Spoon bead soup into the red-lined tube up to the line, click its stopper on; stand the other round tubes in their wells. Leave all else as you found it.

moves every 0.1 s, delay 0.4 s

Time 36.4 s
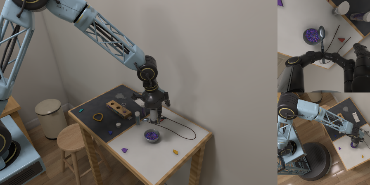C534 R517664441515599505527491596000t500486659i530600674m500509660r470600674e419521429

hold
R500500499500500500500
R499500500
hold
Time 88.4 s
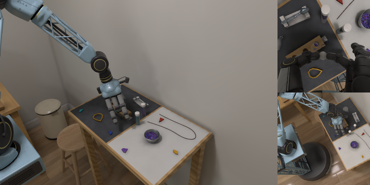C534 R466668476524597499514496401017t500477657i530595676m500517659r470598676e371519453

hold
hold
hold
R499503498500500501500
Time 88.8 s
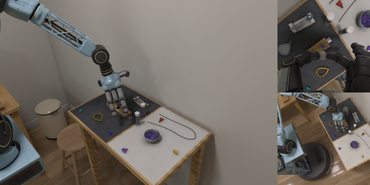C534 R466664482525597497507495400017t500477657i530595677m500517659r470598676e364523459

R499507495
R501508496
R503507498
R504503501
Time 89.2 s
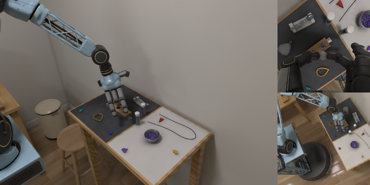C534 R466664482525597497508495400017t500477657i530595677m500517659r470598676e364523459

R505501501
R504497501
R504495499
R507495495
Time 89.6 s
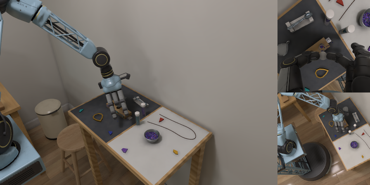C534 R467667480524597497508495400017t500477657i530595677m500517659r470598676e366524459

R512497492
R515500490
R514502492
R508504496
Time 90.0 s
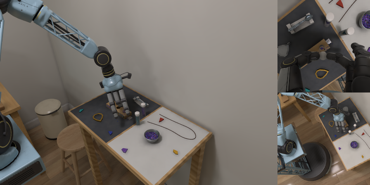C534 R468666481524597497508495400017t500477657i530595677m500517659r470598676e367524460

R502505500
R498503503
R497501504
R498497504
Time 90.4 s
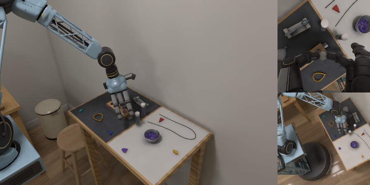C534 R474666477524597497508495400017t500477657i530595677m500517659r470598676e371524459

R497495503
R492494504
R486495506
R483497507
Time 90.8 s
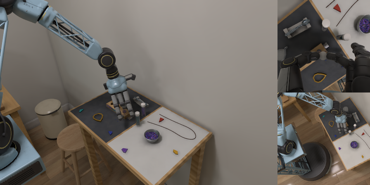C534 R473667478524597497508496400017t500477657i530595677m500517659r470598676e371525460

R485498506
R492499503
R497499501
hold
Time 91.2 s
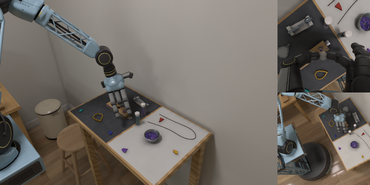C534 R469665480524597498508496400017t500477657i530595677m500517659r470598676e368524459

hold
hold
R504501500
R508502500501500500500
R512504500
